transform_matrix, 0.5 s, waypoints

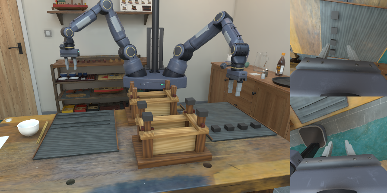R 248 -553 281, 0 0 -100, -1 -100 0, 40. L 517 417 209, 7 -2 -100, -97 -23 -6, 56. Base. Camera 1590 -26 562, -94 -3 -34, -3 100 0
right matrix: 1.000 -0.007 0.004 0.248 -0.007 -1.000 0.001 -0.553 0.004 -0.001 -1.000 0.281; gripper: 0.040
left matrix: 0.232 -0.970 0.066 0.517 -0.972 -0.234 -0.017 0.417 0.032 -0.060 -0.998 0.209; gripper: 0.056
base: 0.000 0.000 0.000

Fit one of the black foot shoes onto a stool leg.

right matrix: 1.000 -0.007 0.004 0.248 -0.007 -1.000 0.002 -0.552 0.004 -0.002 -1.000 0.281
left matrix: 0.212 -0.977 0.007 0.530 -0.977 -0.212 0.002 0.561 0.000 -0.007 -1.000 0.074
